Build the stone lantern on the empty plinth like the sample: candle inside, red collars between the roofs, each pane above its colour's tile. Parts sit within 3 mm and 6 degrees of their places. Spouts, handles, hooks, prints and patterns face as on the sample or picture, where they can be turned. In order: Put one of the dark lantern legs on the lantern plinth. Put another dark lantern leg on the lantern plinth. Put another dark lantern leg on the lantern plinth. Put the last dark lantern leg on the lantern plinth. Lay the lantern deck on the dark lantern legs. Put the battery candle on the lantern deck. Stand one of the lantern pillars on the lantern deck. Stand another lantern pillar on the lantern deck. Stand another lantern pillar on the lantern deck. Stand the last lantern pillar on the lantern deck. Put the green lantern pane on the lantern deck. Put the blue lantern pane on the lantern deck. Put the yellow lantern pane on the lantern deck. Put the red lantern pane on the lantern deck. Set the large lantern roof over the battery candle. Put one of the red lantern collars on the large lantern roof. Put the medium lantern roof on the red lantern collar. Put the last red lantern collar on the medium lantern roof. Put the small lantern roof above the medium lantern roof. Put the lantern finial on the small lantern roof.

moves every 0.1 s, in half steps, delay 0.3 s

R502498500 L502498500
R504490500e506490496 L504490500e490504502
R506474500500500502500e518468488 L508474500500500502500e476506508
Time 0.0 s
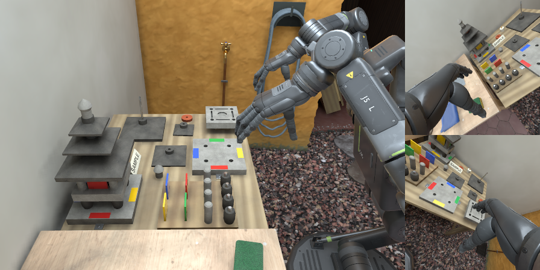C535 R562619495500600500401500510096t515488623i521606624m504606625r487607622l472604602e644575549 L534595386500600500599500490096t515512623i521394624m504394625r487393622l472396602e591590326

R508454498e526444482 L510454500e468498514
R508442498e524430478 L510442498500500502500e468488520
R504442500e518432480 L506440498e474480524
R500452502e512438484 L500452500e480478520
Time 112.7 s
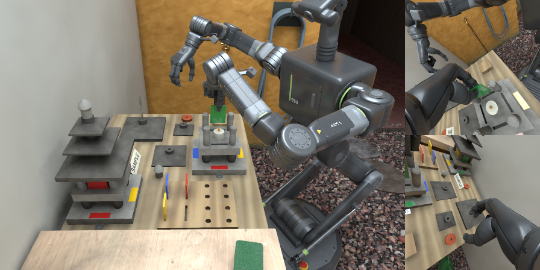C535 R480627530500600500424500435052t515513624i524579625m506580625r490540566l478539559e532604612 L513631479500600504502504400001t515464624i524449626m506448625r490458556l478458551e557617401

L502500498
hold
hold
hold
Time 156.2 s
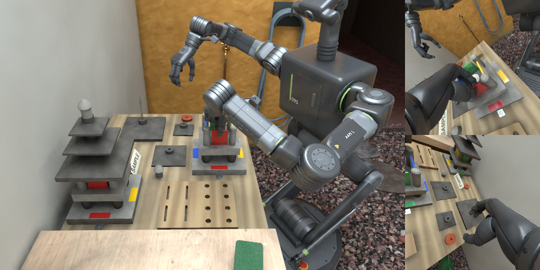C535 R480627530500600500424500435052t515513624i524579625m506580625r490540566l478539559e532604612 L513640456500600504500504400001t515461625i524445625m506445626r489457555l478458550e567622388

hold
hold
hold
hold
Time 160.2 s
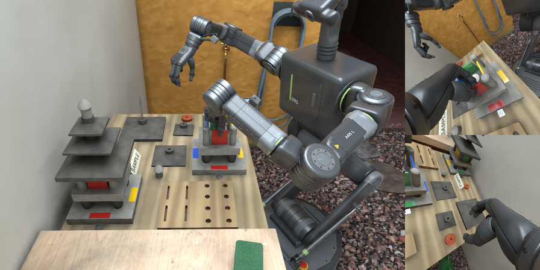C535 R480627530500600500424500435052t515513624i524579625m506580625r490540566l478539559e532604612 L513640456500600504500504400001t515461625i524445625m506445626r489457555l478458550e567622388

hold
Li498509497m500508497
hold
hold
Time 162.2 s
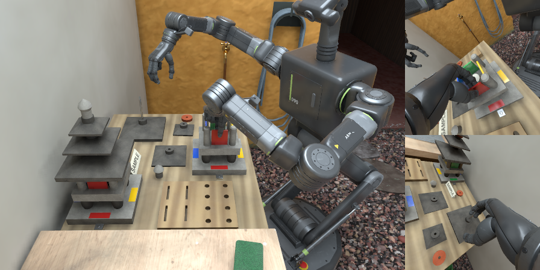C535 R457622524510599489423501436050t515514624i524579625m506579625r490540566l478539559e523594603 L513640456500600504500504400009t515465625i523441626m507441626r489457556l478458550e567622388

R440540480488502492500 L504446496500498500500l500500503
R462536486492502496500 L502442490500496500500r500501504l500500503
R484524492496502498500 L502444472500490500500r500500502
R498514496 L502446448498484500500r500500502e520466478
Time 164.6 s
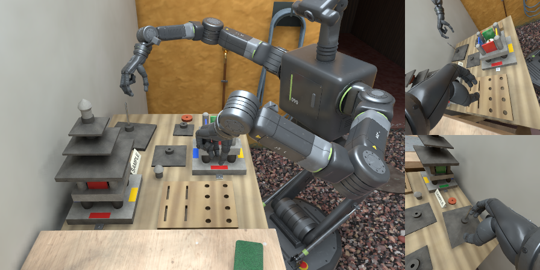C535 R434631515519595476420500440050t515514624i524579625m506579625r490540566l478539559e509593586 L509627405500600500546500411020t515471625i523436625m507436625r490460566l479461559e585612373

R470512460500514500500e480494452
R486516482e492498478
R498514494498504502500e498504496
Re498502500
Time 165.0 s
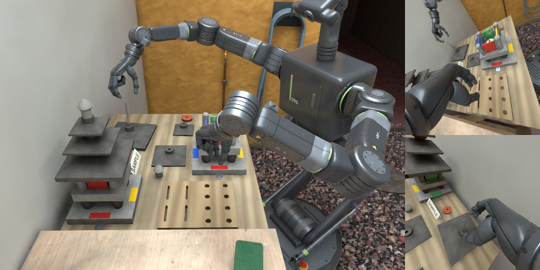C535 R426629505517595474414501448050t515514624i524579625m506579625r490540566l478539559e504590575 L508627405500600500546500411020t515471625i523436625m507436625r490460566l479461559e585612373

hold
R502496500
hold
hold
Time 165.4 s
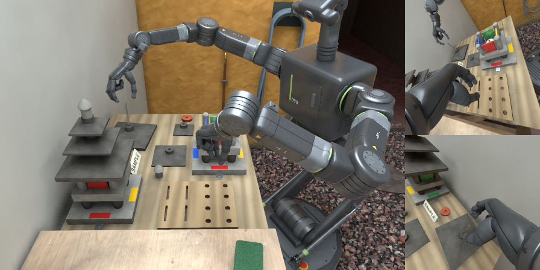C535 R424632503515595473413500451050t515514624i524579625m506579625r490540566l478539559e503590572 L509627405500600500546500411020t515471625i523436625m507436625r490460566l479461559e585612373

R502514500
R502534500
R502566502
R500586502
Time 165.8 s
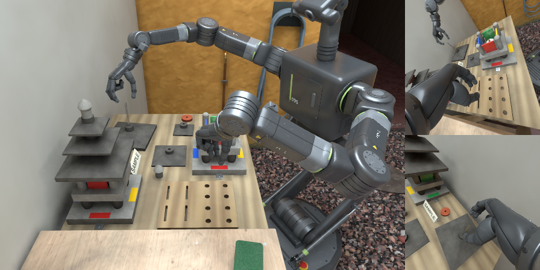C535 R424632503515595473413499451050t515514624i524579625m506579625r490540566l478539559e503590572 L509627405500600500546500411020t515471625i523436625m507436625r490460566l479461559e585612373

R502600502
R504602500e490540496
R504586500
R502566500
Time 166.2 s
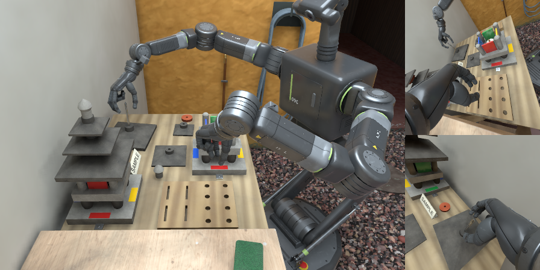C535 R424647503515595473413500450050t515514624i524579625m506579625r490540566l478539559e502595574 L509627405500600500546500411020t515471625i523436625m507436625r490460566l479461559e585612373

R502538498
R502518498
R502504500
R504500500
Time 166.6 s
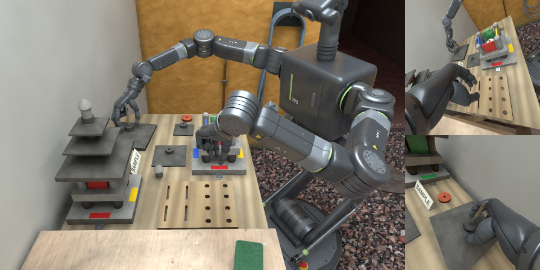C535 R424663503515595473413500451050t515514624i524579625m506579625r490540566l478539559e501602573 L509627405500600500546500411020t515471625i523436625m507436625r490460566l479461559e585612373

hold
hold
hold
hold
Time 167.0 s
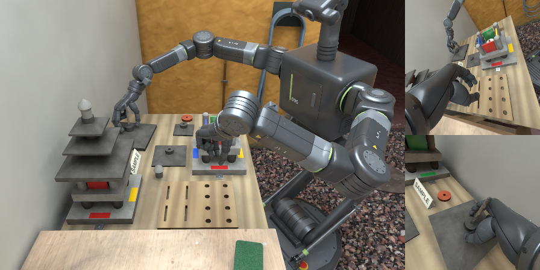C535 R424665503515595473413499451050t515514624i524579625m506579625r490540566l478539559e500604573 L509627405500600500546500411020t515471625i523436625m507436625r490460566l479461559e585612373

R502498500t500503500i499497500m500497500
R502500500t500508500i499491500m500492500
Rt500512500i500488500m500488500
Rt500511500i500488500m500488500
Rt500510500m500489500
Rt500498500i500499500m500494500
Rt501509498i499495499m499495498
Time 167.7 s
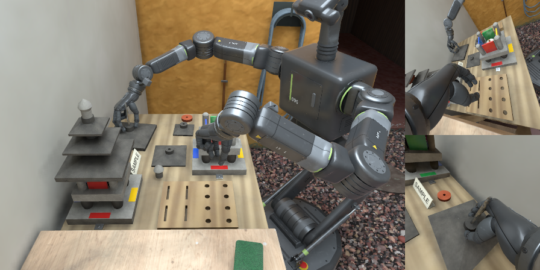C535 R424665503515595472413499451034t515522624i524570626m507572626r490540566l478539559e500604573 L509627405500600500546500411020t515471625i523436625m507436625r490460566l479461559e585612373

Rt503527491i498486496m499487494r500500498l500500498
R506502500502500498500t505542482i497479492m499480490r500500497
Rt505544479i497477491m499478490l501500497
Rt505544479i497476491m499477490r500500497
Rr500500497l501501498
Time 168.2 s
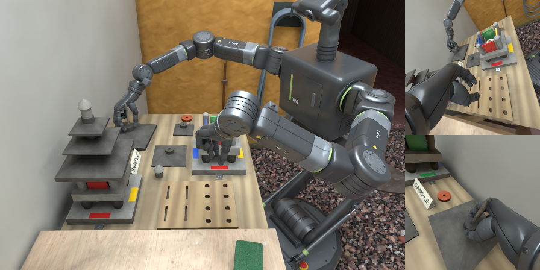C535 R424665503514595472413499451029t515524624i524567626m506568625r490540565l478540558e500604573 L509627405500600500546500411020t515471625i523436625m507436625r490460566l479461559e585612373

Rl501501498
Ri496476491r500500497l500500498
Rl500500498
R504498500
R504494500r500501498l500501498
R504478500
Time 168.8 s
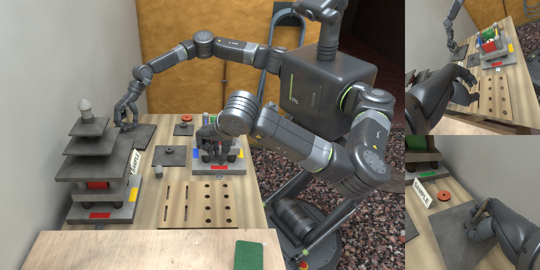C535 R424665503515595473413499451027t515525624i525567626m507568625r490540560l479540554e500603573 L509627405500600500546500411020t515471625i523436625m507436625r490460566l479461559e585612373

R504456500
R506434498r499501498l500501498
R512422494e506466504
R530416488500498500500e510456508
R548410480500496500500t508543479r500502499e518456518
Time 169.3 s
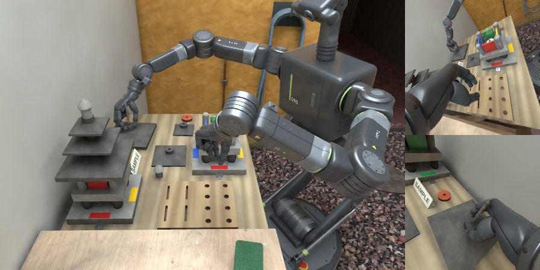C535 R424663504516595474413501451027t514526624i524567626m507568626r490541558l479541552e501602573 L508627405500600500546500411020t515471625i523436625m507436625r490460566l479461559e585612373

R566408474500494500500e522456524
R578416472e524454524
R584420468500496500500e524458522
R586422464500494500500e524460518
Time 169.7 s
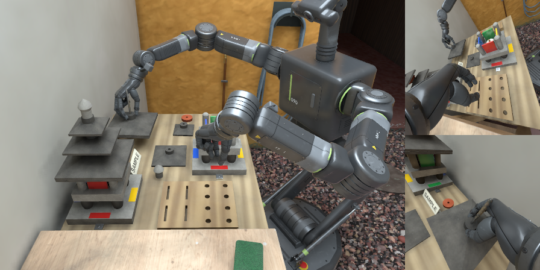C535 R429648501516595474414500450027t513526624i524567626m507568626r490542556l478542551e503595576 L508627405500600500546500411020t515471625i523436625m507436625r490460566l479461559e586612373

R590430465500494500500e522466516
R594436465e520468512
R596436463500496500500e520466508
R598444463500494500500e518466502
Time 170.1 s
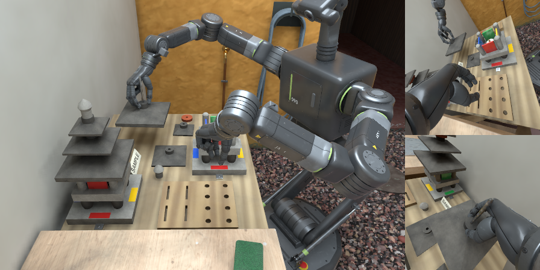C535 R445633495516595474415500447027t514526624i524567626m507568626r490543556l478542551e508586582 L509627405500600500546500411020t515471625i523436625m507436625r490460566l479461559e585612373

R602450459500494498500e516466498
R602458459500494498500e514468496
R602464459500494500500e512468492
R606470459500494500500e512466486
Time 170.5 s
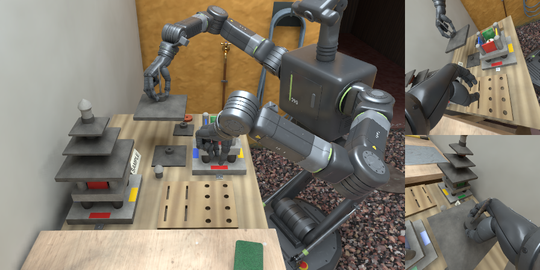C535 R464622488517595475417500444027t514526624i524567626m507568626r490543556l478542551e513579584 L509627405500600500546500411020t515471625i523436625m507436625r490460566l479461559e585612373

R606478459e512462480
R608486459500496498500
R604496459500494498500e496480472
R598506461
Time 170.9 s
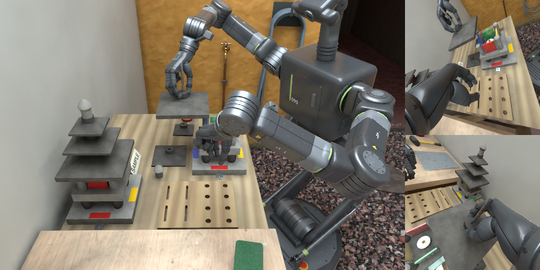C535 R484615480518595475419500441027t514526624i524567626m507568626r490543556l478542551e516573583 L509627405500600500546500411020t515471625i523436625m507436625r490460566l479461559e585612373

R578516468500496500500
R556522478t508543479i496475490
R530520490
R512514498
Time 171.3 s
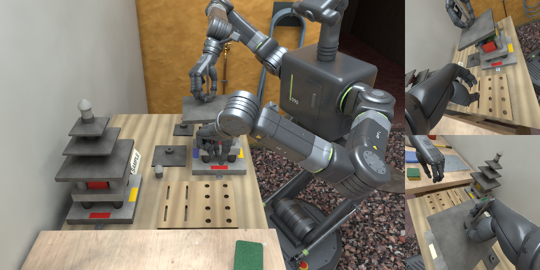C535 R505616471519595476421501439027t514526624i524567626m507568626r490543556l478542551e516567577 L509627405500600500546500411020t515471625i523436625m507436625r490460566l479461559e585612373

R504506502
hold
hold
hold
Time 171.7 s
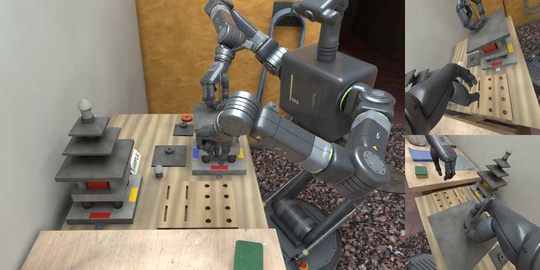C535 R513621468519595476421500438027t515525624i524567626m507568626r490543556l478542551e516565574 L509627405500600500546500411020t515471625i523436625m507436625r490460566l479461559e585612373

hold
hold
R500494502
hold
hold
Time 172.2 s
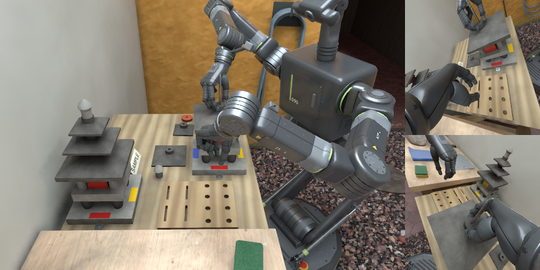C535 R513621468519595476421500438027t515525624i524567626m507568626r490543556l478542551e515565574 L509627405500600500546500411020t515471625i523436625m507436625r490460566l479461559e585612373

hold
R502496504500502502500
R504500504500504504500
R504508504
R504512502
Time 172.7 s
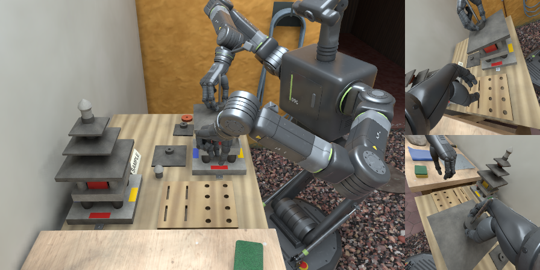C535 R512621468519595476421500438027t515525624i524567626m507568626r490543556l478542551e515566574 L509627405500600500546500411020t515471625i523436625m507436625r490460566l479461559e585612373

R502510502
R502506502
hold
R502498502
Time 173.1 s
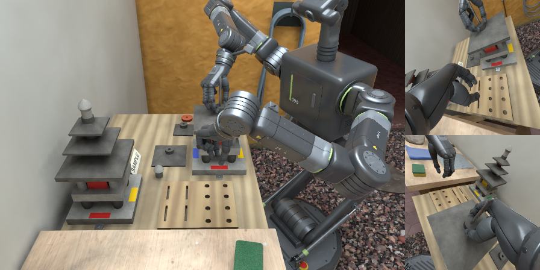C535 R513624468517596476420499439027t515525624i524567626m507568626r490543556l478542551e515566573 L509627405500600500546500411020t515471625i523436625m507436625r490460566l479461559e585612373

hold
hold
R502502500t504524493i498487496m499488496
R502500500t499500500i500499500m500499500
Rt500499500i500501500m500501500
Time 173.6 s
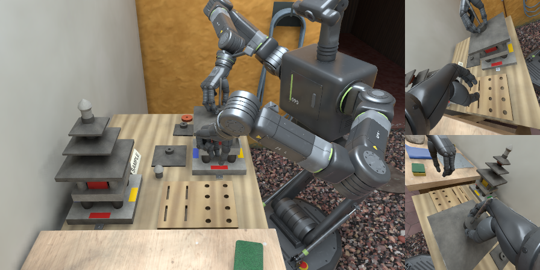C535 R513625468517596476420499439027t515525624i524567626m507568625r490543556l478542551e515566573 L509627405500600500546500411020t515471625i523436625m507436625r490460566l479461559e585612373

Rt500499500i500502500m500502500
Rt500499500i500502500m500502500
Rt500498500i500503500m500503500
R502498502t500493500i499507500m500509500r500498504l500499503
Rt500489499i499512499m500515499
Rt500486499i499515499m500518499r500498507l501498506
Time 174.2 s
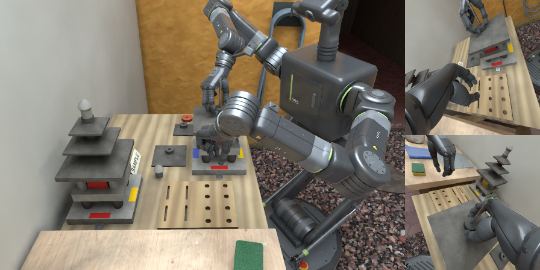C535 R513625468517596476420499439033t515522625i525570626m506570626r490543556l478542551e515566573 L509627405500600500546500411020t515471625i523436625m507436625r490460566l479461559e585612373

Rt500484500i500517500m500517500r500499505l500499503
R502492502m500509500r500500504
R502486502m500503500r500500502l500500502
R498476508500502500500t500498500r500500502
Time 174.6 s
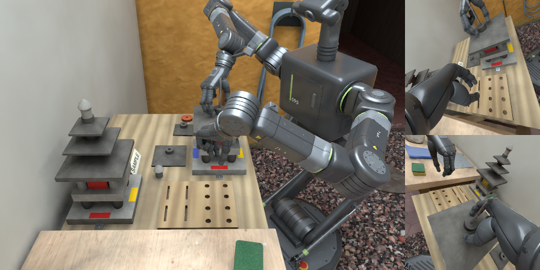C535 R513625468517596476420499439060t515510624i524583625m507587625r490541561l478540555e515566573 L509627405500600500546500411020t515471625i523436625m507436625r490460566l479461559e585612373

R492470518r500500502e514496522
R480468544500502500500r500500502l500500502
R470474568500502500500
R459488590498504498500e511574590
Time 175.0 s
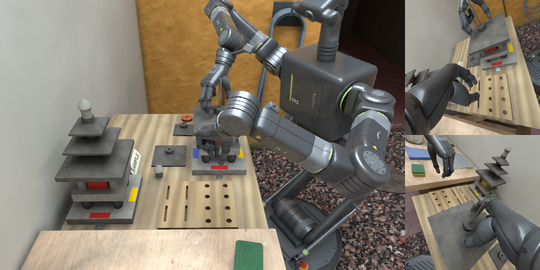C535 R512622469517596476420499440077t515501624i524592626m507593625r490540564l478540557e515566574 L509627405500600500546500411020t515471625i523436625m507436625r490460566l479461559e585612373

R453504602l501499501
R453522602500504498500
R455532600500504500500
R459542594500504500500
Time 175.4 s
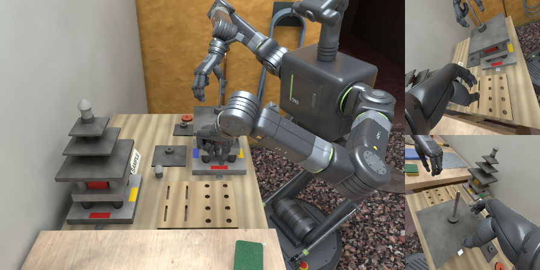C535 R505618483517595475419499442077t515501624i524592626m507593625r490541566l478540559e519573587 L509627405500600500546500411020t515471625i523436625m507436625r490460566l479461559e585612373

R461550592500504500500
R463556588500504498500
R464562584
R466566580500504500500
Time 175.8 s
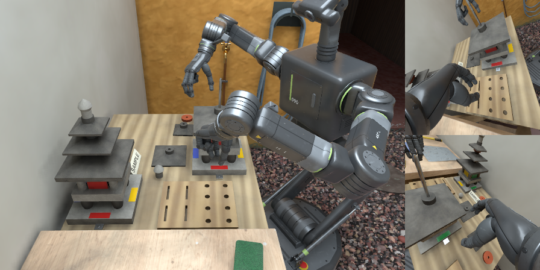C535 R496626503517595474417499444077t515501624i524592626m507593625r490540566l479539560e525592604 L509627405500600500546500411020t515471625i523436625m507436625r490460566l479461559e585612373

R468572578500504500500
R472576574500504500500
R472580570500504500500
R474582564500504500500
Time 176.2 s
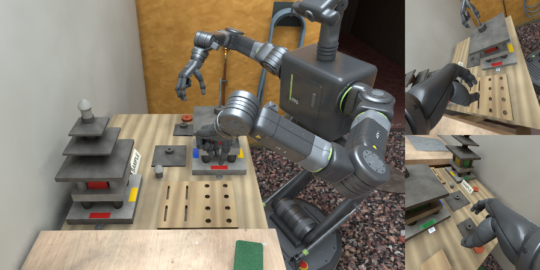C535 R489639520518594472416500446077t515501624i524592626m507593625r490540566l479539560e535609614 L509627405500600500546500411020t515471625i523436625m507436625r490460566l479461559e585612373

R478580558500504500500
R486566542
R492552526500502500500
R498530510
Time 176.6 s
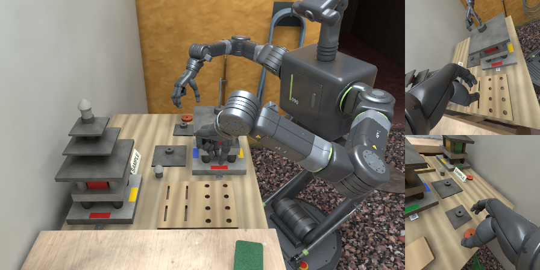C535 R483656534518594471415500448077t515501624i524592626m507593625r490540566l479539560e546619619 L509627405500600500546500411020t515471625i523436625m507436625r490460566l479461559e585612373

R500516502
hold
hold
hold
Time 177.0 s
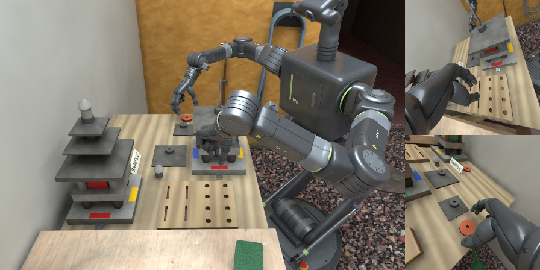C535 R481665539518594471414500449077t515501624i524592626m507593625r490540566l479539560e549621620 L509627405500600500546500411020t515471625i523436625m507436625r490460566l479461559e585612373

hold
hold
R502496496
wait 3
R504498500
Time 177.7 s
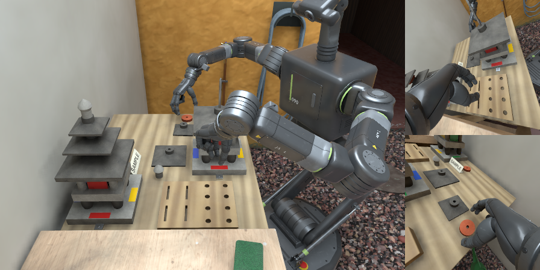C535 R481666539518594471414500449077t515501624i524592626m507593625r490540566l479539560e549621620 L509627405500600500546500411020t515471625i523436625m507436625r490460566l479461559e585612373

Rt500499500i498502500m499494499
Rt500495500i496506500m498474491
Rt500490500i493511499m499460474
Rt500489499i493511498m500460460
Rm500476460
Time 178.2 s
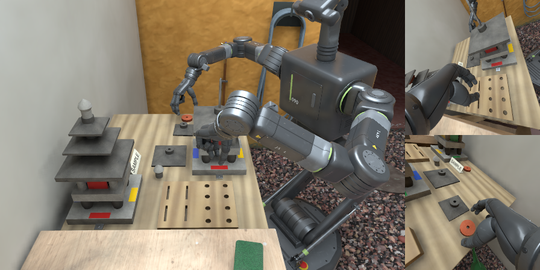C535 R481666539518594471414500449076t515500624i523594626m506589624r490540566l479539560e549621620 L509627405500600500546500411020t515471625i523436625m507436625r490460566l479461559e585612373

Rt501496499i498503499m500490479
Ri499501500m501498493
Rm501499495
R502498498t500502501i499498501
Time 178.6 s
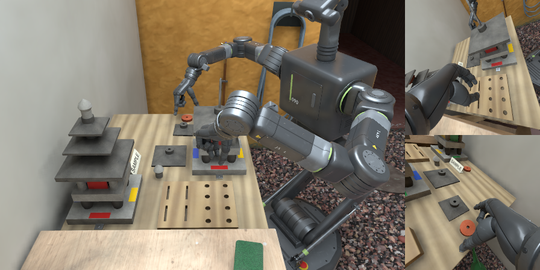C535 R481666539518594471414500449071t515489623i516605624m505545581r490540566l479539560e549621620 L509627405500600500546500411020t515471625i523436625m507436625r490460566l479461559e585612373

R502500498t499508501i499493501
R502504498t500512501i500488501m500500499
R504510498t500514501i500487501
R504514498i500488500e498492500
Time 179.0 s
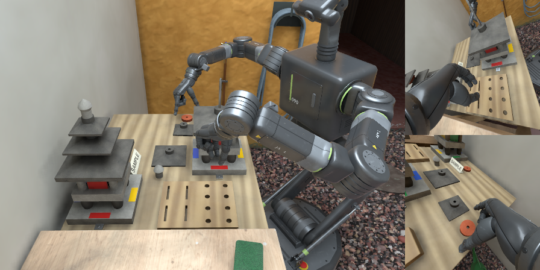C535 R481666539518594471414500449070t515489623i515604624m506543575r490540566l479539560e549621620 L509627405500600500546500411020t515471625i523436625m507436625r490460566l479461559e585612373

R504518498t500505499i500495500e496486500
R502518500t500502498i500496500
R502518500t500499500i500495500
R502514498t500516500i501480498m500500498r500500498l500501498
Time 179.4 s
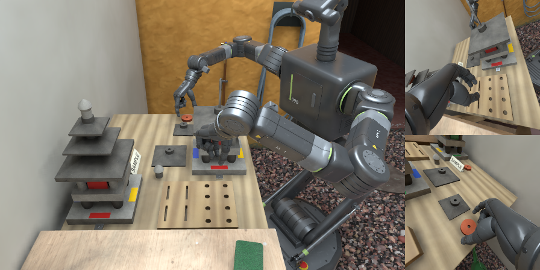C535 R481669538518594471414500449047t515504626i515588626m506543574r490540566l479539560e549621620 L509627405500600500546500411020t515471625i523436625m507436625r490460566l479461559e585612373

R502512498t500503500i499500500m500501500r500499500l500501500e496492500
R502510500t501517499i501489499m500500499r500500499l500500499e498488502
R502506500t500495499i500513500m500500501r500500501l500500501
Ri500508500
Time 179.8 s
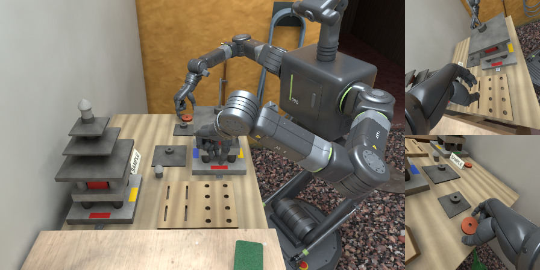C535 R481672538518594471414500449034t515511625i516576625m506543574r490540565l479539559e548619620 L509627405500600500546500411020t515471625i523436625m507436625r490460566l479461559e585612373

R502500498t499491500i499510500l500500501
Rt499496500i499503500
R504500500t500499500
Ri500499500
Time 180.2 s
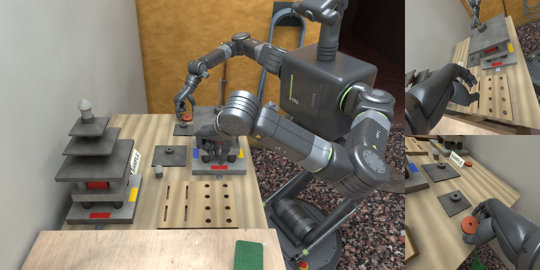C535 R481674538518594471414500449040t515510624i515585625m506544574r490540566l479539559e548617620 L509627405500600500546500411020t515471625i523436625m507436625r490460566l479461559e585612373

hold
hold
R502500500t500506500i500495500
R504502500t500511500i500489500
Rt500512500i500488500
